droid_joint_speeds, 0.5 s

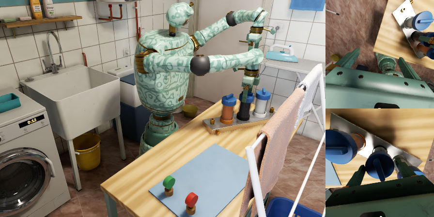R joints 107 5 -94 65 -117 110 23, 554 -2 1008, 0 0 -100, -4 100 0, 85. L joints 140 43 -111 93 160 -120 87, 484 246 1168, 0 0 -100, 0 -100 0, 110. Torso joints 295. Base. Camera 836 -1160 1539, -51 72 -47, 82 58 -1

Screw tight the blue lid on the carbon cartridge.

[0.10, -0.01, -0.17, 0.01, 0.23, -0.15, -1.89, 0.23, 0.00, 0.00, 0.00, 0.00, 0.00, 0.00, 0.00, 0.00, 0.000, 0.000, 0.000, 0.000]
